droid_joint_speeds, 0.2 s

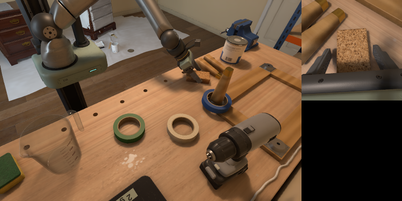R joints 93 -59 125 102 -59 -30 -86, 499 503 26, 51 48 -71, 69 -73 0, 83. Torso joints 534. Camera 884 -93 519, -55 44 -71, 60 80 3

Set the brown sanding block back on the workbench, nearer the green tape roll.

[0.00, -0.02, 0.01, -0.01, 0.02, 0.00, -0.01, 0.24, 0.001]
